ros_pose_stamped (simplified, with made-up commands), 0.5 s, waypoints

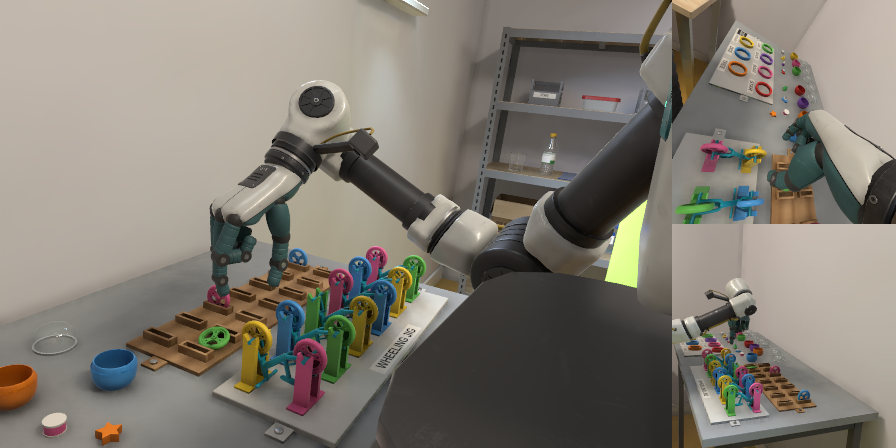R 444 -149 129, -5 5 -100, 29 96 3, 35, tips 15 12 125, 15 81 126, 6 43 74, -10 40 66, -21 39 60. Base. Camera 87 286 359, 48 -84 -26, -85 -51 10
pose: {position: {x: 0.4437, y: -0.1491, z: 0.1290}, orientation: {x: -0.147, y: -0.988, z: -0.020, w: 0.029}}
gripper: {position: 0.0352}
thumb: {thumb_x: 0.0151, thumb_y: 0.0119, thumb_z: 0.1246}
index: {index_x: 0.0148, index_y: 0.0806, index_z: 0.1257}
middle: {middle_x: 0.0061, middle_y: 0.0434, middle_z: 0.0742}
ring: {ring_x: -0.0096, ring_y: 0.0400, ring_z: 0.0662}
little: {little_x: -0.0213, little_y: 0.0395, little_z: 0.0597}
base: {forward: 0.0000, left: 0.0000, turn_left: 0.000}

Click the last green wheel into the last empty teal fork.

pose: {position: {x: 0.4840, y: -0.1643, z: 0.1250}, orientation: {x: -0.400, y: -0.897, z: -0.071, w: 0.174}}
gripper: {position: 0.0318}
thumb: {thumb_x: 0.0150, thumb_y: 0.0146, thumb_z: 0.1243}
index: {index_x: 0.0153, index_y: 0.0794, index_z: 0.1252}
middle: {middle_x: 0.0061, middle_y: 0.0436, middle_z: 0.0741}
ring: {ring_x: -0.0097, ring_y: 0.0400, ring_z: 0.0656}
little: {little_x: -0.0207, little_y: 0.0396, little_z: 0.0590}
base: {forward: -0.0001, left: 0.0001, turn_left: 0.000}
